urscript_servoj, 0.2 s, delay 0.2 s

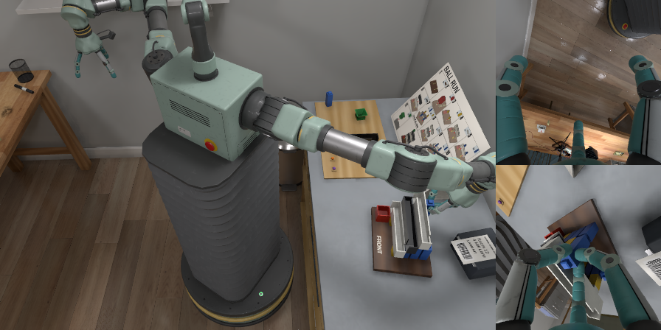R joints 36 99 -64 65 -86 103 -126, 222 -664 145, -5 40 -91, -59 -75 -30, 11, tips 0 -19 145, 2 1 145, -16 10 146. L joints 100 41 72 115 -61 -119 -28, 49 606 280, 0 0 -100, 0 -100 0, 142, tips 0 82 147, 71 -41 147, -71 -41 147. Torso joints 420. Base. Camera -608 -653 1170, 49 42 -77, 58 -81 -7
servoj([0.6246, 1.7192, -1.1118, 1.1298, -1.4966, 1.7992, -2.2052]) # right
rq_move(236) # right
set_thumb([0.000, -0.019, 0.145]) # right
set_index([0.002, 0.001, 0.145]) # right
set_middle([-0.016, 0.010, 0.146]) # right
servoj([1.7440, 0.7151, 1.2632, 2.0131, -1.0677, -2.0814, -0.4839]) # left
rq_move(0) # left
set_thumb([0.000, 0.082, 0.147]) # left
set_index([0.071, -0.041, 0.147]) # left
set_middle([-0.071, -0.041, 0.147]) # left
set_torso([0.420])
set_base([0.000, 0.000, 0.0000])

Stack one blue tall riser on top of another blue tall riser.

servoj([0.6214, 1.7120, -1.1291, 1.1279, -1.4784, 1.7738, -2.2011]) # right
rq_move(255) # right
set_thumb([0.001, -0.007, 0.140]) # right
set_index([-0.006, -0.002, 0.140]) # right
set_middle([-0.002, -0.004, 0.136]) # right
